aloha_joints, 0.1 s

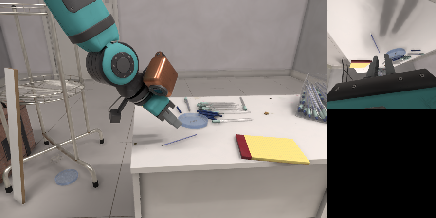R joints 26 24 129 -16 -16 10, 720 -303 57, 64 -23 -74, 33 94 0, 18. Camera 304 -604 309, 72 58 -39, 63 -78 0
[0.453, 0.421, 2.251, -0.271, -0.282, 0.176, 0.16]

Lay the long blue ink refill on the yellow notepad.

[0.464, 0.461, 2.230, -0.256, -0.313, 0.156, 0.16]
